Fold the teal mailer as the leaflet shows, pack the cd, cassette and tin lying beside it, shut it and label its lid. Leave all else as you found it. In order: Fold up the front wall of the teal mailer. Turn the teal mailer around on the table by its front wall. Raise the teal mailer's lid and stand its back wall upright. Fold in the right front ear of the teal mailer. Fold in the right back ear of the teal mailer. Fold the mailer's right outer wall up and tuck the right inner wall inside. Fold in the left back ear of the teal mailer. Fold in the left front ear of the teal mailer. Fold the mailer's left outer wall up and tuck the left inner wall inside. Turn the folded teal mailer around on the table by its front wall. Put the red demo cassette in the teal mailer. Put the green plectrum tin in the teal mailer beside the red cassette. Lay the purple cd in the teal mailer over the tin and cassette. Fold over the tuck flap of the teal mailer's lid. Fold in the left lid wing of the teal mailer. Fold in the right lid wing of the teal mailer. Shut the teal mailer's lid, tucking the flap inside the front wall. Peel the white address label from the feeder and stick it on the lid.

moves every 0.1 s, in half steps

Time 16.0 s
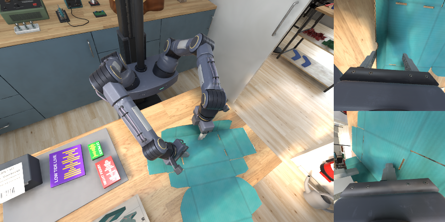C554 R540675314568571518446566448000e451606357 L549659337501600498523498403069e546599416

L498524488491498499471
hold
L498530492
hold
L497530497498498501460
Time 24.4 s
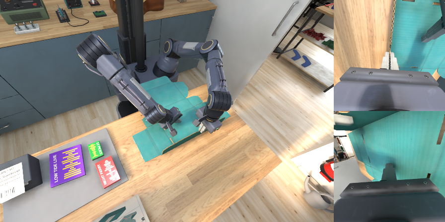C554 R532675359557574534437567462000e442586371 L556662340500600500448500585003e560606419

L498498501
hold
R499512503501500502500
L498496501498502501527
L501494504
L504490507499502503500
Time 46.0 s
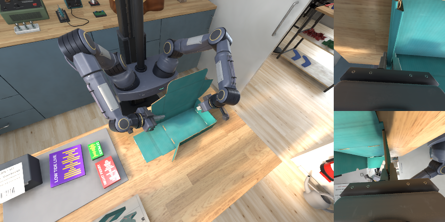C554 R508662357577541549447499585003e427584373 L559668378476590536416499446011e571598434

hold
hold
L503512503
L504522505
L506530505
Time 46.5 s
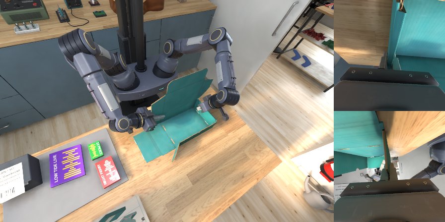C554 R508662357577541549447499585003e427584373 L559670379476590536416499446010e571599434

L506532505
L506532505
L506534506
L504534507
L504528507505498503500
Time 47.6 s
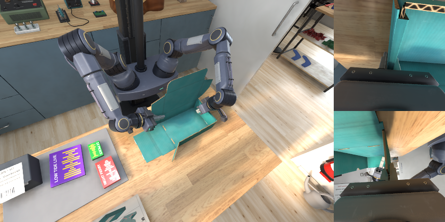C554 R508662357578540548447499585003e428584373 L559674378479592532416500446010e572599434

R497512503501500504533 L501514510510498505504
R494512500 L501508510
R485514492501500502500 L501506510
R476508482499502498500
R465504467
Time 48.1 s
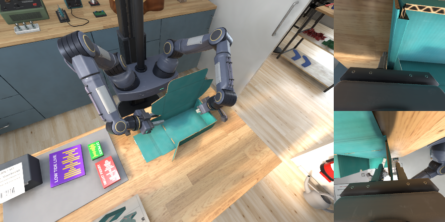C554 R505663354578540548448499586036e427585372 L559674378478592533416500446014e572598434

R462508453499504498500 L500508508
R478512442499502498500
R503512441497498499500 L500510508508500504500
R536510455498492501500 L500510508
R560508471498488501500
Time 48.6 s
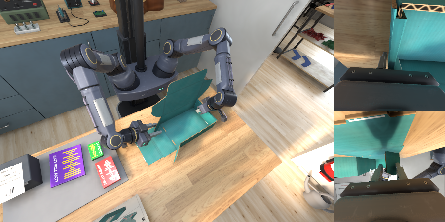C554 R505666340577540550446500584036e429592365 L559673378478591534416500446014e572599434

R572508497500486500500
R575506521500484500500
R564504545501480497500
R549504564501480497500
R529504579501480497500
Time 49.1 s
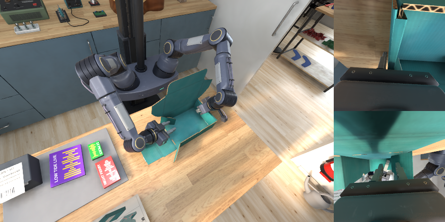C554 R521668350568539562432500574036e440598361 L559673378478591534416500446014e572599434

R513502584501480497500
R504502555501488497500
R501500516497496499500
R496494466478500496500 L497510505
R488486428456500495500
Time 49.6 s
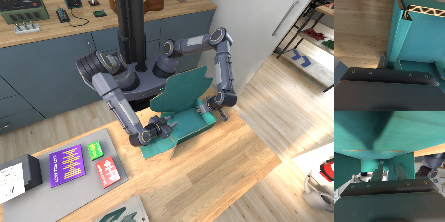C554 R522667353564544563427509568036e441596362 L560673379478591535416500446014e572599434

R481480418448500495500
R479476427447498498464
R480472435447492498500
R484468440448488499500
R497464442450482501500
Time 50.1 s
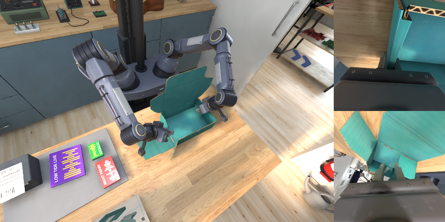C554 R517660335562567540424540551021e439588368 L560673378478591534416500446014e572599434

R512462444453476502500
R524462442453470504500
R530468442456468505500
R535476445458466507500
R539486450462464505500
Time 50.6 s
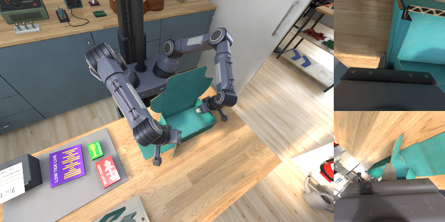C554 R524652320549583526413549509000e448591368 L560673378478591534416500446014e572599434

R542496453462464505500
R542508453464464505500
R534524460470470505500
R523540468478478505500
R508560479486486502500
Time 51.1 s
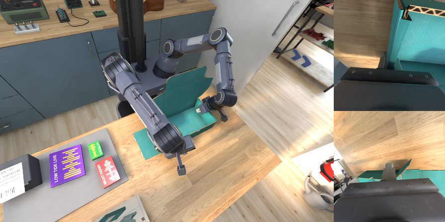C554 R533658309540591515414542472000e462602363 L560673378478591534416500446014e572598434

R492572488492492500500
R458550505492488500500
R429516522490478501500
R423496541490474503500
R431498555495474504500
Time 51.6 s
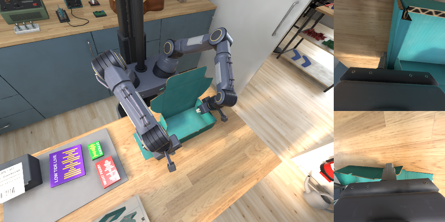C554 R519667314536592514420538455000e453595365 L560673378478591534416500446014e572599434

R457498572503480503500
R482498579507488502500
R513498582508494500500
R536498575508498498500
R561498556507498496500
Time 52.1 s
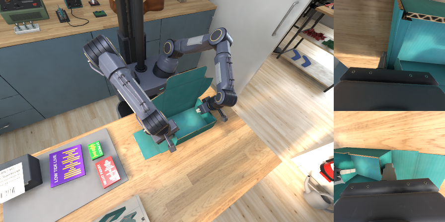C554 R520667333535591522423541451000e447586372 L560673378478591534416500446014e572599434

R577498531505498494500
R583500504500500494500
R579500486498500492500
R550500487498500492500
R513498496499500498500
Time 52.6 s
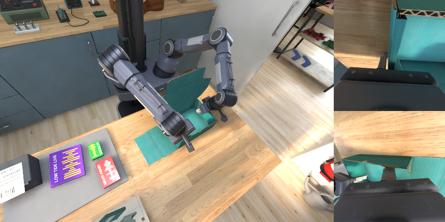C554 R537667333539589522426545450000e458592369 L560673378478591534416500446014e572599434

R464494507500502506500
R429492516500500515500
R411488509500500519500
R409484497498500521500
R410480486496500522500
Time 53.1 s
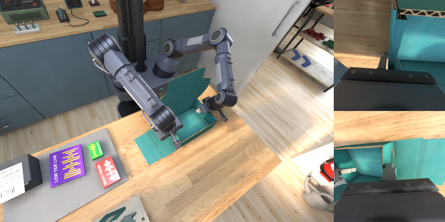C554 R518664334526594522420533450000e451586373 L560673378477591534416500446014e572599434

R410478480496498522500
R416476478494498523500
R423476480494498523500
R450482488496498516500
R473490494
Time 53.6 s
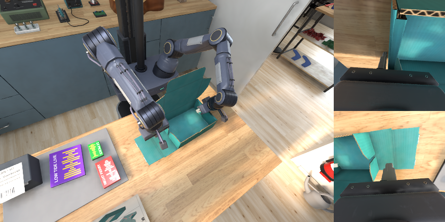C554 R500659329510598518417518448000e446582377 L560673378477591534416500446014e572599434

R491496499499500503500
hold
hold
hold
R499498503
R499498504
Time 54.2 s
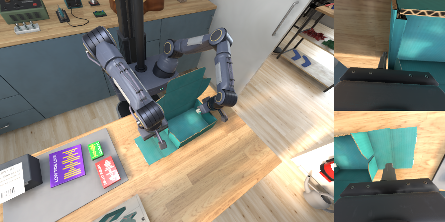C554 R500658329509598518416517448000e446582377 L560673378477591534416500446014e572599434

hold
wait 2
R498500501
R487506498501500504500
R469518495500500508500e485508486
R450530493499500511500e466514479
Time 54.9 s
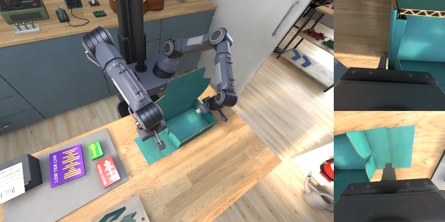C554 R497660328506598518416515448000e445582376 L560673378477591534416500446014e572599434

R432536490499500511500e451516476
R427534489498498513500e444518475
R427530487493498513500e443518478
R433524485493498511500e445518484
R446516487492498509500e457516488
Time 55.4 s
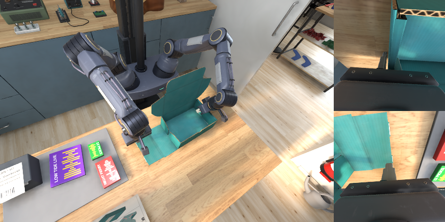C554 R479669325496599515416504447000e430586370 L560673378478591534416500446014e572599434

R462508491494498506500e469510493
R480504498e484506496
Re497504497
hold
R501498502
hold
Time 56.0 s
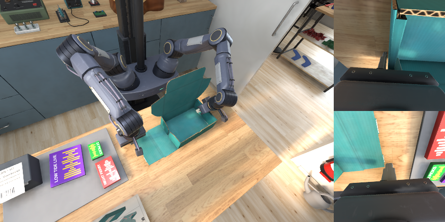C554 R473670323493599512416501446000e426588370 L560673378478591534416500446014e572599434

R503508495499498503500
R505526482499496503500
R508536479500494500500
R507526489
R512512505
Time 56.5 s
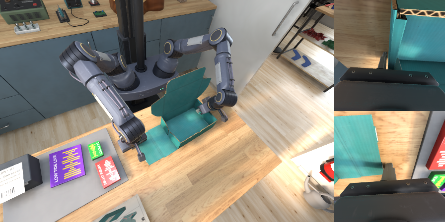C554 R475676320492599512418500443000e428591366 L560673378478591534416500446014e572599434

R517502514498500501500
R519492515
R514474510
R514458510502500499500
R519448513504500501500
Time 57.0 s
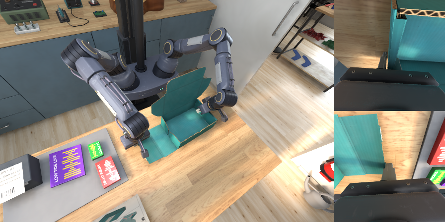C554 R477671322490599511418498443000e430590368 L560673378478591534416500445014e572599434

R524444518509500501500
R532442523514500498500
R545454530516502491500
R556478539519504486500
R562500546519504481500
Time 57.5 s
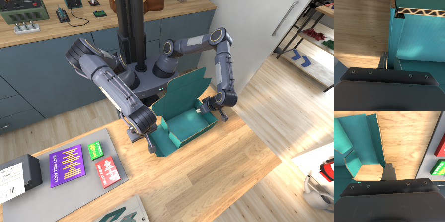C554 R486659328496597523417509446000e433589368 L560673378477591534416500445014e572599434

R562518546519506481500
R546550534518506484500e501530475
R514566510512504490500e493534471
R496566499507502496500
R496534499506500500500
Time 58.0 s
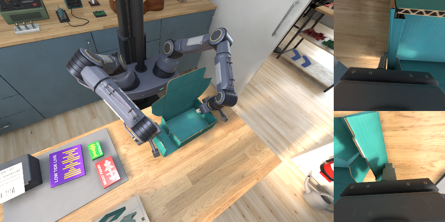C554 R493672332505594534416523450000e433595363 L560673378478591534416500445014e572599434

R501498504504500505500
R511472509501498510500
R519452515500496515500
R529442520499494517500
R537442526498494520500
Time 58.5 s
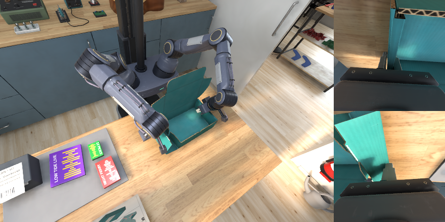C554 R496663335492593535416512448000e440594363 L560673378477591534416500445014e572599434

R545448530498494520500
R550454535500494519540
R551462537499494517540
R543472531500494513540
R524484518500496506540
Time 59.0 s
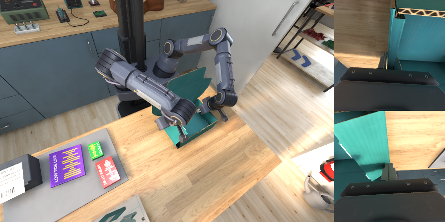C554 R508653343476591533418500443008e455595366 L560673378477591534416500445014e572599434

R506494506501500502540
R498498501500500500540
R498498501500500500540
R499498503500500500528
hold
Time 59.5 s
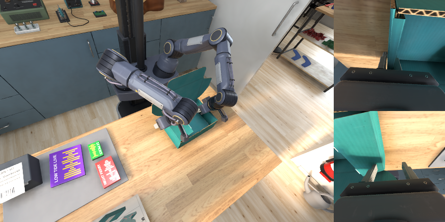C554 R508653343476591534418499443072e457595366 L560673378478591534416500445014e572599434

R501500502
R503508503500500500460
R506526506503500503460
R514542510506500505460
R521548514
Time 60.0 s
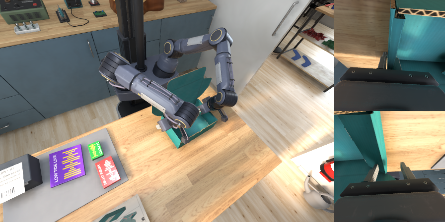C554 R510658344475590536418500443057e459597365 L560673378477591534416500445014e572599434

R521548514500500500460
R514544512498500501463
R504542507
R496536501e498516488
R492532496499500503492
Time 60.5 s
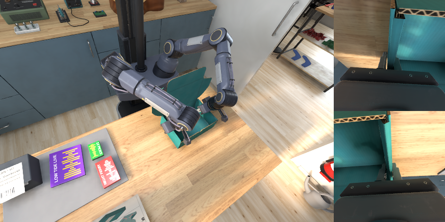C554 R513667346475590536418500443014e461600364 L560673378478591534416500445014e572599434

R492524496
hold
R496520499
R496526499
R494532500
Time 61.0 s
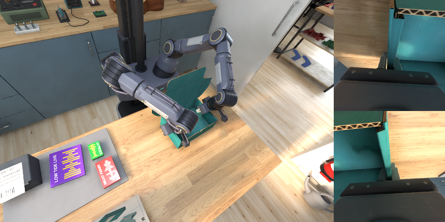C554 R512671346475590536418500443010e460602363 L560673378478591534416500446014e572599434

R494534500
R494534500
R494538500501500502500
R492536500
hold
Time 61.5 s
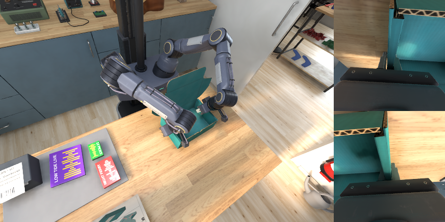C554 R513674345477592532418500443010e460602362 L560673378477591534416500446014e572599433

hold
hold
hold
hold
R492524507509502508514 L500494500505498503510
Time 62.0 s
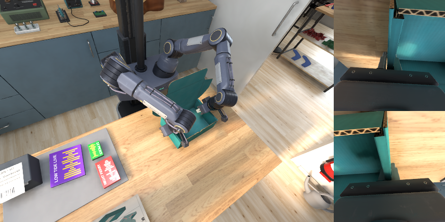C554 R513674345478592532418500443010e459602362 L560673378477591534416500446014e572599434

R494520506 L502478493503496501500
R494514506 L509458481498498501500
R495506506 L515444472491504499500
R500484500 L518442469483514499500
R503460491506500505500 L520448469478524503506
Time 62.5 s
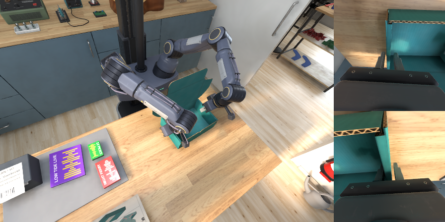C554 R513672344477591533418500443024e460602363 L563662372479594528413495450029e570597433

R507434481503496497500 L520458471475534506500
R502422474500490487516 L515468474473538506500
R493422463499484477500 L515472472471542507500
R483434457497478471500 L515474472469542509500
R467446454495474470500 L513480473471544509500
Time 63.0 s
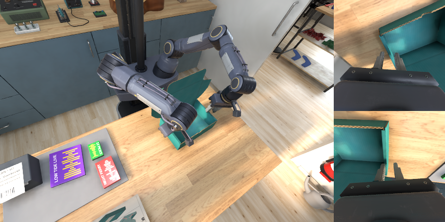C554 R512654335489595530427513432026e457598364 L568654364479597510403480487030e571596436

R452454454493470471500 L509484474473544506500
R436466455489470476500 L503490476475544501500e513512500
R423476455482470483500 L501496477477546499500
R413480456479468486500e421474514 L499500477479548498500
R417482461482470489500e427478514 L499500477479548498500
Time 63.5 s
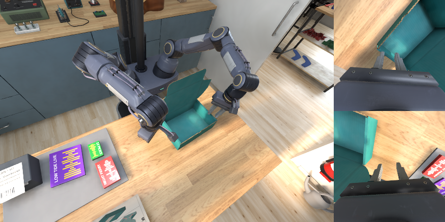C554 R493646323500599515452513413040e438591367 L569652357479598498407481533030e574598437

R446488473487482493500e455488510 L499502477478548496500
R483496493 L499502477478546496500
L499504477479548498500
R501500502500500500500 L499500477479548498500
R499498503 L498500480480544498500
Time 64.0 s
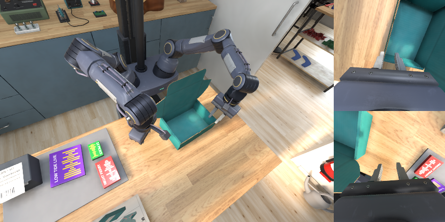C554 R489645320502599512457511410040e432589368 L569653351479597488430494571030e576601436

L497500482482540497500
L499500490487528498500
L499498496494514500500
hold
L498500501
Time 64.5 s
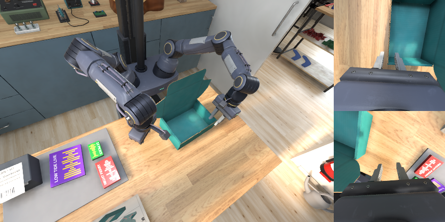C554 R489645320502599512457511411040e432589368 L568653348477596485444500583030e577602436

hold
hold
L496498495
L495498489499498498500
hold
hold
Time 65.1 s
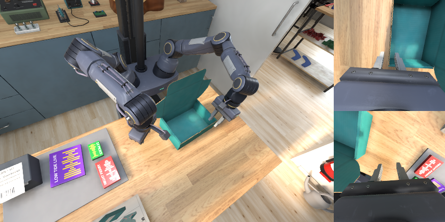C554 R489645320502599512457511411040e432589368 L568653347478596485443500582030e576603434

hold
L499498503
hold
hold
L499498503
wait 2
R471494503490518495530 L499524504498498501500
R444490503481536487500 L498550507
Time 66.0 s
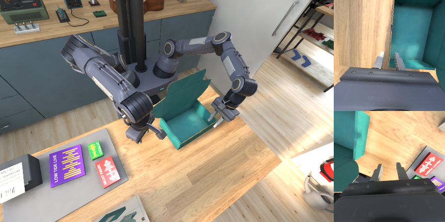C554 R485645320505600507449508414040e429587370 L568656347478596484442501582030e576603435

R428486503476544484500 L497554509500498500500
R434486502479542486500 L497544505500498500470
R459490502487526491500 L501526504
L501510502
hold
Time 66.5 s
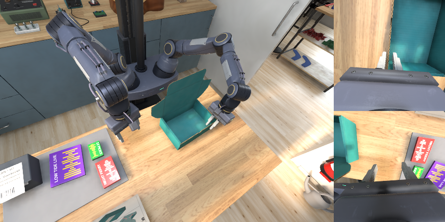C554 R475643320513599492431504428070e416578385 L567664348478596484441501581010e579605436

R498500501500500500500
hold
R499498503 L499498509500496500500
L502496535500472500500e514480540
L507494563500446500500
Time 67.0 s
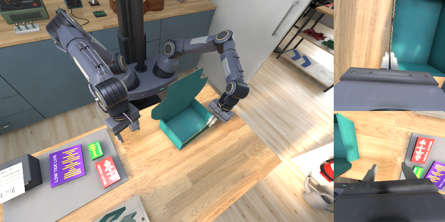C554 R474643320513599493431504428070e416578385 L568664352481596481431500572003e580603439

L503492579500432500500
L496492576501432502500
L487494573501432502500
L482494570501432502500
L473494569500432500500
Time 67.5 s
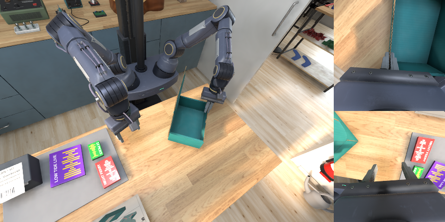C554 R474643320513599493431504428070e416578385 L566663371496596473402501517003e575585461

L468496564500430500500
L459498557501430502500
L457498549499432503500
L452498542499432503500
L447498537498430501500
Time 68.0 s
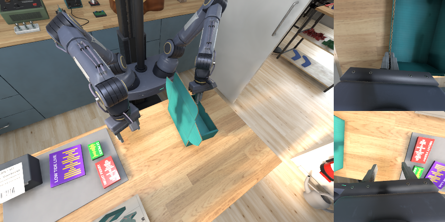C554 R474643320513599492431504428070e416578385 L554663384513596475411500455003e561574469

L446498527500430500500e474490483
L445498519501432502500
L444500509499432503500
L444498503498430501500
L446498494498430501500
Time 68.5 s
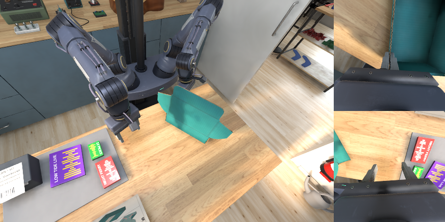C554 R474643320513599492431504428070e416578385 L540663387525596488454501411003e554572461

L448498487498432501500
L452498479498430501500
L458498473498430501500
L464498465498432501500
L469498461497432499500
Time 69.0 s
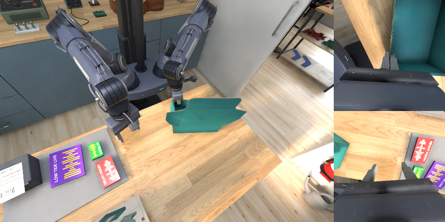C554 R474643320513599492431504428070e416578385 L528663380527596505517500401003e545575444

L477500459497436499500e474528437
L482500462497444499500
L490500474498462501500
L495498489498480501500
L499498498
